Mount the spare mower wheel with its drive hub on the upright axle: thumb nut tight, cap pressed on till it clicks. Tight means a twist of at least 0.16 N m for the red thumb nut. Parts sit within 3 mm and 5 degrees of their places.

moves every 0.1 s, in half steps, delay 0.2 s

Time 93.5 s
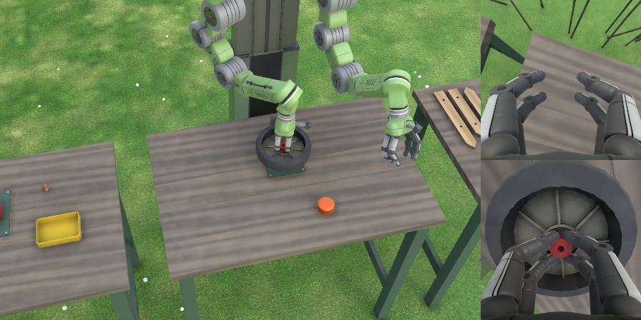C550 R533875577500600500483500401002t519491645i518509647m482510645r482491648e486838632 L628850543519588457413495451044t518530646i518470646m482470646r482530647e591839628

R500494504
Rt499510495i500477487m500482490r500524486
Rt499496500i500496496m500498498r500503496
R500494502t499487502i500511499m500511501r500488499
Rt499486502i500512499m500512501r500486499
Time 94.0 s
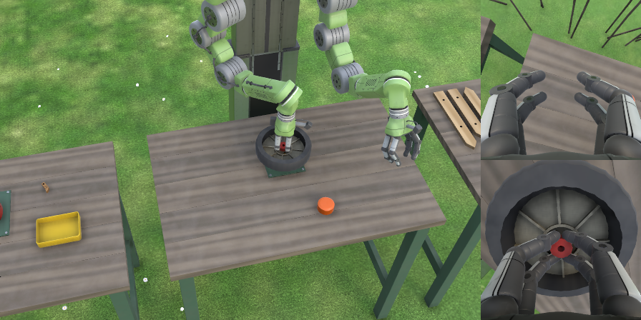C550 R533875577500600500484500401002t519492645i518510647m482510645r482492647e485838632 L628850543519588457413495451044t518530646i518470646m482470646r482530647e591839628

Rt499487502i500512500m500513502r500486500
R500498502t500496500m500509501r500491500
Ri500502500m500502500r500498500
R498500500500492500500t500502500i500499500m500499500r500501500
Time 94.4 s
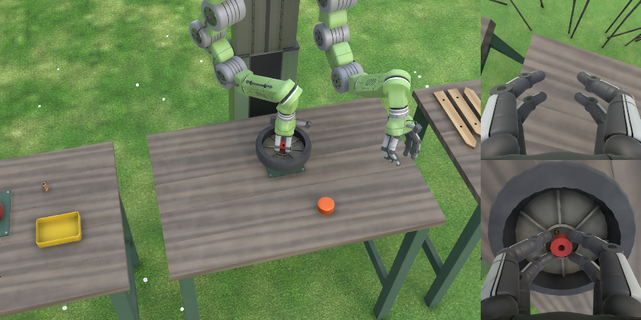C550 R534874578500600500484500401030t518476647i518522646m482522646r482478646e486838632 L628850544519588457413495451044t518530646i518470646m482470646r482530647e591839628

R498500502500454500500m500498500
R498498502500412500500m500498500
R500498504500386500500
R500498502500382500500
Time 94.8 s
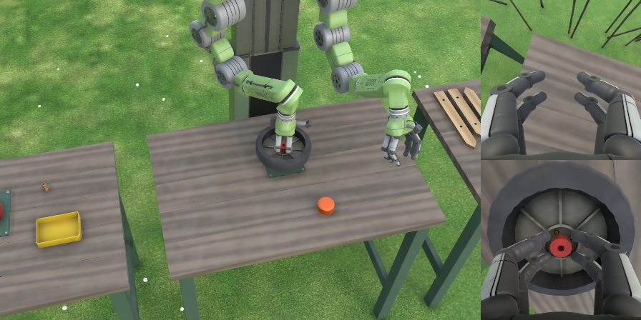C550 R534874577500600500504500400028t518478647i518522646m482523647r482477646e485836632 L628850543519588457413495451044t518530646i518470646m482470646r482530647e591839628

R498500502500382500500
R498500502500382500500e495472505 Le500502498
R498500502500382500500
R500498502500382500500e498486502
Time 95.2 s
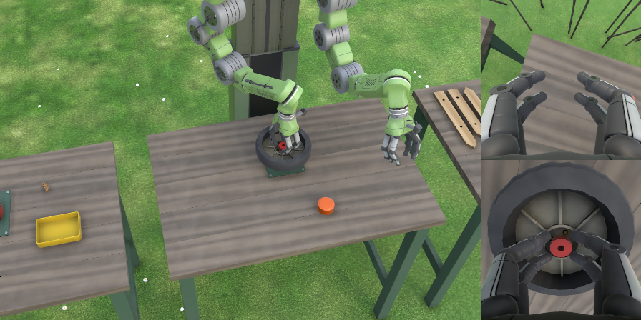C550 R534874577500600500577500436028t518478647i518522646m482522646r482478646e484832633 L628850544519588457413495451044t518530646i518470646m482470646r482530647e591839628

R500500502500382500500
R500498502500382500500e502500498
R498500502500382500500e500504498
R498498500500382500500
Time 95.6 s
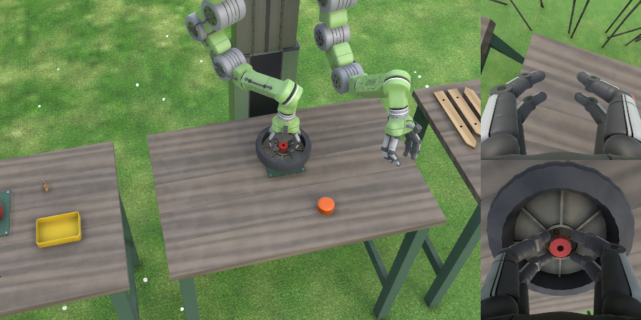C550 R534874578499600500599501513028t518478647i518522646m482522646r482478646e484829634 L628850544519588457413495451044t518530646i518470646m482470646r482530647e591840628

R498498500500382500500e500500498 Le500498498
R498498502500382500500e502504498
R500498502500382500500e500504498
R500500502500382500500e500498500
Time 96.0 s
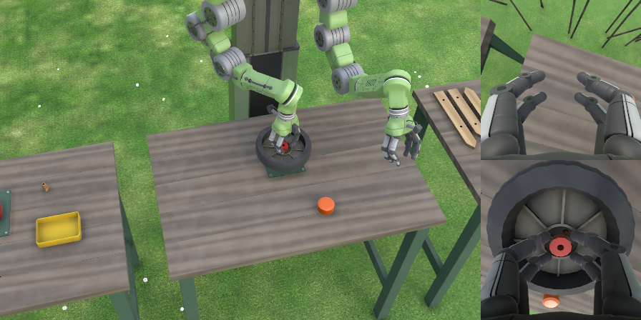C550 R534874577500600500557500582028t518478647i518522646m482522646r482478646e484830634 L628850544519588457413495451044t518530646i518470646m482470646r482530647e591840627

R500500502500382500500e500500500
R498500502500382500500e500502500
R498498502500380500500e500502500
R498498502500380500500e500500500
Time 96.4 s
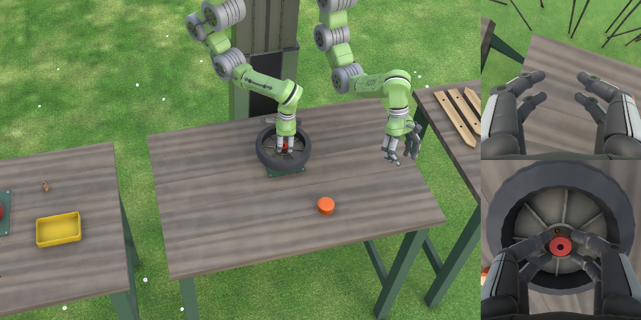C550 R534874577500600500478500598028t518478647i518522646m482522646r482478646e484830634 L628850544519588457413495451044t518530646i518470646m482470646r482530647e591840628

R498500502500382500500e500502500
R498502502500382500500t500503500i500498500m500498500r500502500
R500502502500382500500t500505500i500496500m500495500r500504500e500500500 Le500498498
R500500502500382500500t500505500r500504500e500506500 Le500496500
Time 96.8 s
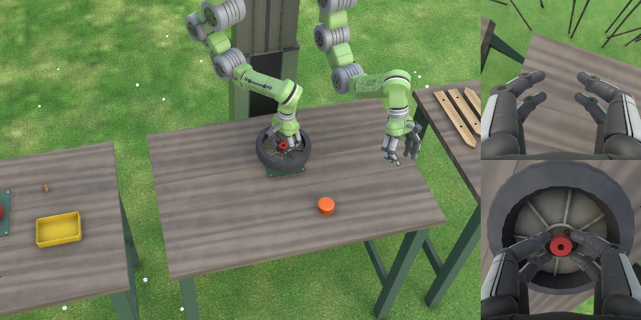C550 R534875577500600500413500549028t518478647i518522646m482522646r482478646e484829634 L628850544519588457413495451044t518530646i518470646m482470646r482530647e591840627

R500500502500382498500t500505500i500496500m500495500r500504500e500506498
R498500502500386498500t500505500i500496500m500495500r500504500
R498502502500412500500t500505500i500496500m500495500r500504500
R498502502500444500500t500505500i500496500m500495500r500504500
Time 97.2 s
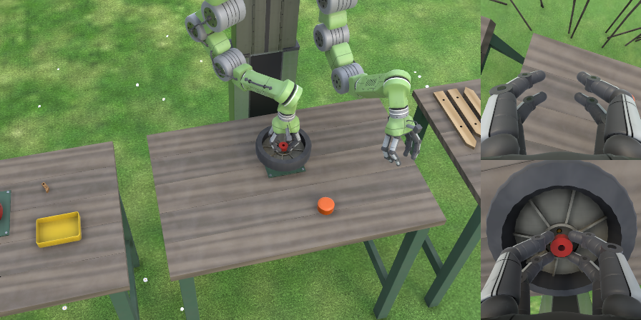C550 R534875577500600500405500469017t518485647i518518646m482516646r482482646e484829634 L628850544519588457413495451044t518530646i518470646m482470646r482530647e591840628

R500500502500480500500t500499500i500501500m500495500r500504500
R500500502500510500500m500495500r500505500
R500500502500552500500m500494500r500505500
R500500502500588500500m500493499r500506500
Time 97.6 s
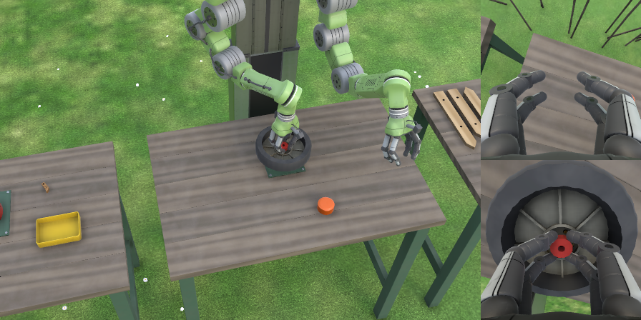C550 R534875577500600500420500440013t519487647i518517647m482513647r482486647e484828634 L628850544519588457413495451044t518530646i518470646m482470646r482530647e591840628

R500500502498606500500t500501500m500497499r500501500
R500500500498610500500t500510496i500488496m500486493r500511495
R498500500500610500500t500518492i500476490m500474486r500522488
R498500500500610500500t500523488i500469484m500468480r500530482
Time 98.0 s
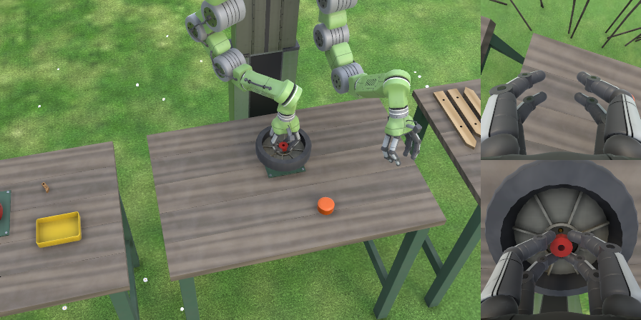C550 R534875578500600500400500495015t519486647i518517646m482511648r482489647e484832634 L628850544519588457413495451044t518530646i518470646m482470646r482530647e591840628

R498498500500610500500m500471482r500524486e502508496
R498498500500608500500i500472485r500522487e502498498
R498498500500610500500e502496498
R498498500500610500500r500521488e502498498
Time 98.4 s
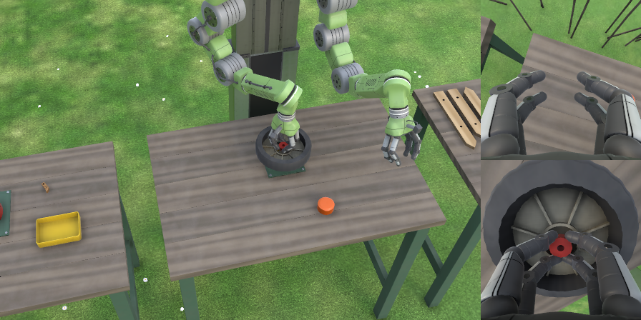C550 R534875578500600500425500566008t520489646i518513645m482507646r482495644e485835633 L628850544519588457413495451044t518530646i518470646m482470646r482530647e591839628

R498498500500610500500e502496498
R496498502500608500500
R496498502500610500500e500504498
R496498502500610500500e500500500
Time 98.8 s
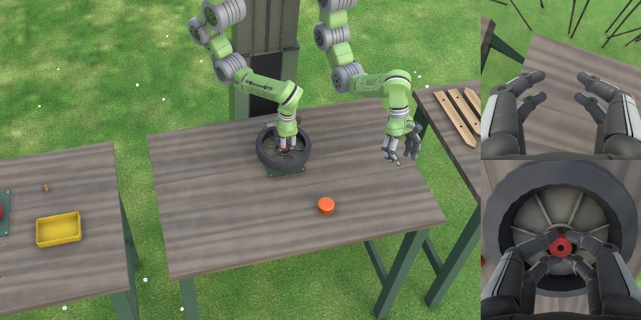C550 R534876577499600500492500600008t520489646i518513645m482507646r482495644e485835633 L628850544519588457413495451044t518530646i518470646m482470646r482530647e591839628

R496498504500610500500e500496500
R496498504500610500500e500500500
R496498504500608500500e500502500
R497498506500608500500e500500500
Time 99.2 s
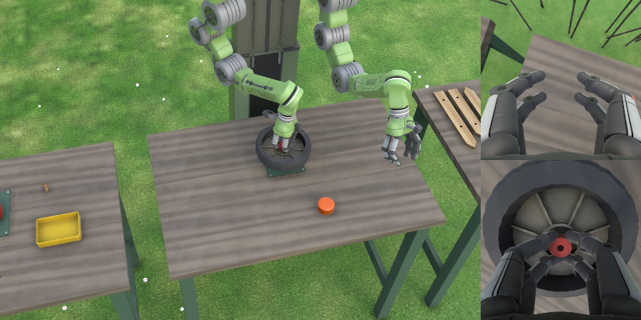C550 R534876577499600500564500577008t520489646i518513645m482507646r482495644e485835633 L628850543519588457413495451044t518530646i518470646m482470646r482530647e591839628

R497498506500610500500e498498502
R497498506500610500500e498500502
R497498506500610500500e500500500
R499498506500602500500t498521488i501472484m501473483r501520488e498498502
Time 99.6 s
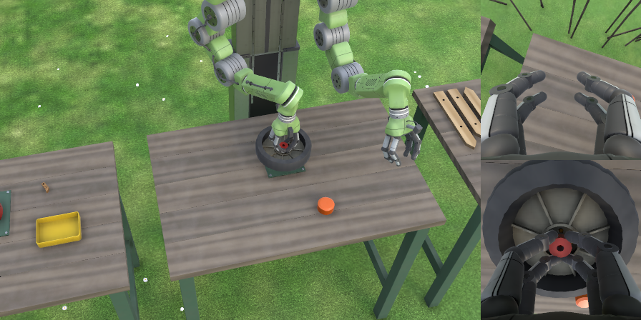C550 R534876577499600500599501512008t520489646i518513645m482507646r482495644e485835633 L628850543519588457413495451044t518530646i518470646m482470646r482530647e591839628

R499498508500566498500
R499498506500528498500
Ri501472484m501472483r501520489
hold
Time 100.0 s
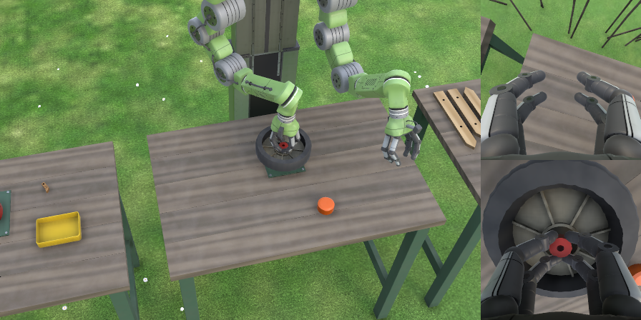C550 R533876577500600500589500455008t519489645i518513645m482507646r482495644e485835633 L628850543519588457413495451044t518530646i518470646m482470646r482530647e591839628

R501496506500502500500
R501496506500518500500
R501498506500536500500t498521489i501472484m501472483r501519489
R501498506500548500500
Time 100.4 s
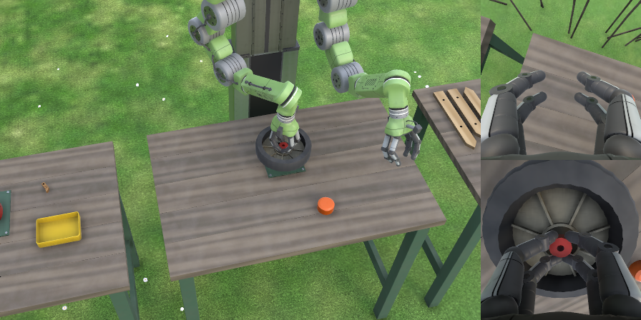C550 R533876577500600500588500452008t519489645i518513645m482507646r482495644e485835633 L628850543519588457413495451044t518530646i518470646m482470646r482530647e591839628

R501496506500550500500i501472484m501473483r501519489
R501496506500550500500i501472484m501473483r501519489
R501498506500546500500i501472484m501472483r501519490
R501496506500532500500i501472484m501473483r501519489
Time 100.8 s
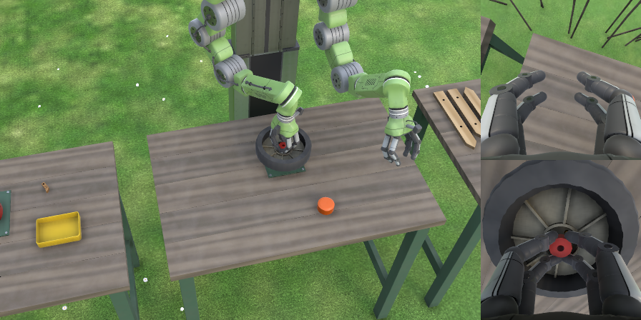C550 R533876577500600500568500426008t519489645i518513645m482507646r482495644e485837632 L628850543519588457413495451044t518530646i518470646m482470646r482530647e591839628

Ri501472484m501473483r501519490
Ri501472484m501472483r501519490
Ri501472484m501472483r501519490
R503498506500502498500i501472484m501473483r501519490
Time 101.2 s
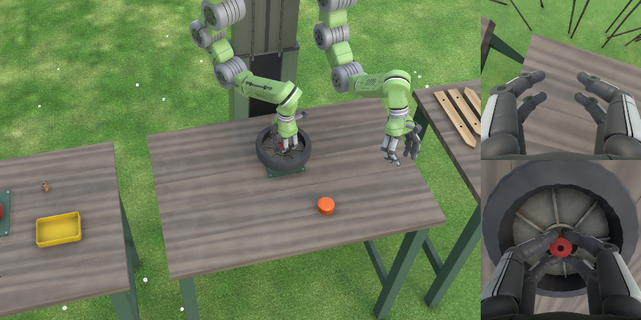C550 R533876577500600500553500415008t519489645i518513645m482507646r482495644e485838632 L628850543519588457413495451044t518530646i518470646m482470646r482530647e591839628

R503498506500520498500t498521488i501472484m501473483r502519490
R503496506500540500500i501472484m501473483r502519490e500492500 Le500502498
R504496504500550500500i502472484m502473483r502518490
R504496504500550500500i502471484m502472483r502518490
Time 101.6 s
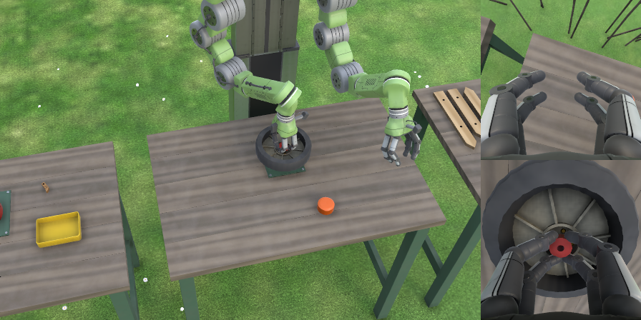C550 R533876577500600500540500408008t519489645i518513645m482507646r482495644e485838632 L628850543519588457413495451044t518530646i518470646m482470646r482530647e591839628

R504496504500532500500i502472484m502473483r502518490
Ri502472484m502473483r502518490
R504496504500502498500i502472484m502472483r502518491
Ri502472484m502472483r502518491
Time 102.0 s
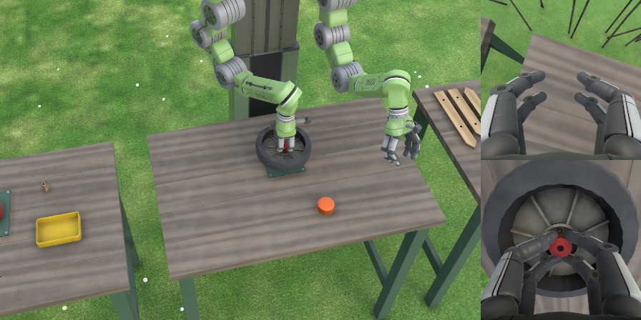C550 R533876577499600500518500402008t519488646i518513645m482507646r482495644e486838632 L628850543519588457413495451044t518530646i518470646m482470646r482530647e591839628

Ri502472484m502472483r502518491
R504496504500504500500i502472484m502472483r502517491
R504496504500520500500i502472484m502472483r502517491
R504496504500540500500i502472484m502472483r502517491
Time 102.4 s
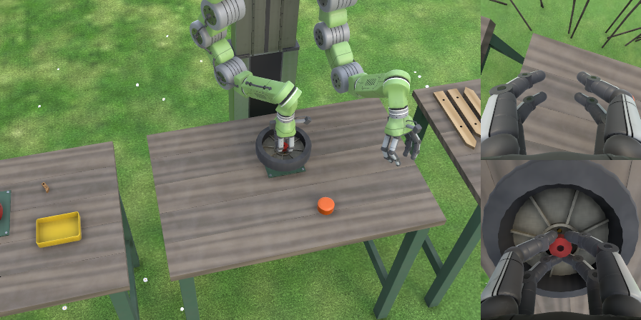C550 R533876577500600500517500401008t519488646i518513645m482507646r482496644e486838632 L628850543519588457413495451044t518530646i518470646m482470646r482530647e591839628

R504496504500552500500i502472484m502472483r502517491e502504496
R504496504500552498500i502473484m502472483r502517491
R504496504500534498500t499523488i502473485m502472483r502516492
Ri502473485m502472483r502516492
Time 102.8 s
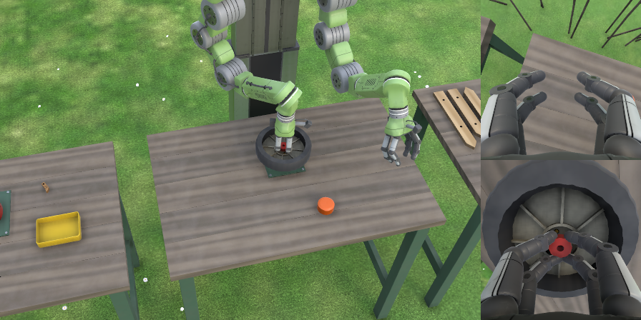C550 R533876577500600500486500401008t519488646i518512645m482507646r482496644e486840632 L628850543519588457413495451044t518530646i518470646m482470646r482530647e591839628

Ri502473485m502471482r502514492
Ri502473485m502471482r502514492
Ri502474485m502471482r502514493
R504492504i502474485m502471482r502514493
R504488504t499518491i501479490m501477488r501511495
Rt500506497i501493497m501492496r501504498
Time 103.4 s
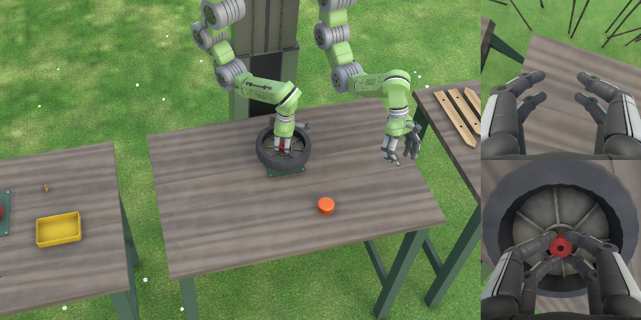C550 R533876577500600501481501402008t519488646i518512645m482508646r482497644e486840632 L628850543519588457413495451044t518530646i518470646m482470646r482530647e591839628

R504488504498502500500t500499500i500501500m500501500r500499500
Rt500499500
R504490502t500499499i500501499m500500499r500498499
Rt500499499i500501499m500501499r500497499
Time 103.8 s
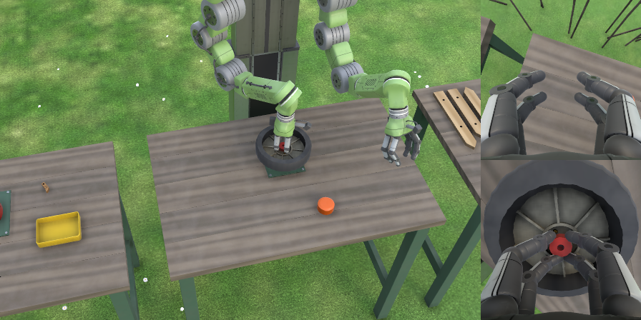C550 R533875577500600500480500402014t519485646i518515646m482511647r482496645e486840632 L628850543519588457413495451044t518530646i518470646m482470646r482530647e591839628

Rt500495500i500505500m500506500r500491500
Rt499492501i500509501m500512500r500482502
Rt499493501i500509501m500510500r500479502
Rt500498500i500504501m500506500r500479502
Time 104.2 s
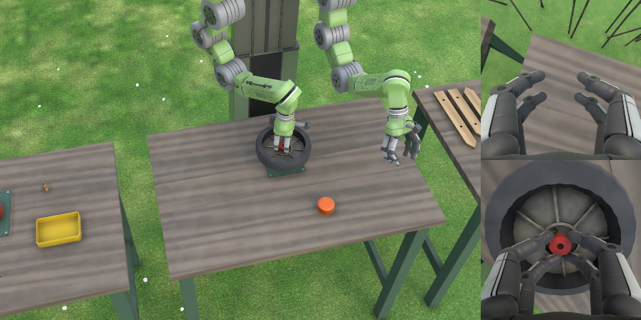C550 R533874577500600500479500402024t519480646i518520646m482516647r482491644e486839632 L628850543519588457413495451044t518530646i518470646m482470646r482530647e591839628

R502500502500494500500t500501500i500499501m500502500r500493501
R500500502500460500500r500502500
R498500502500424500500i500498500
R498498502500404500500r500504500
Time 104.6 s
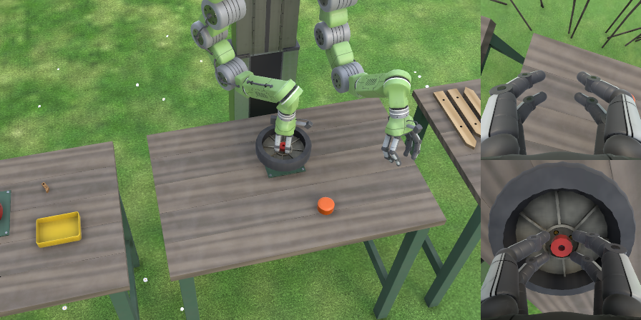C550 R534874577500600500490500401029t518478647i518523647m482522647r482474646e486839632 L628850544519588457413495451044t518530646i518470646m482470646r482530647e591839628

R498498502500400500500
R498500502500398500500
R498502502500398500500t500503500i500497500m500497500r500502500
R500502502500400500500t500505500i500495500m500495500r500504500
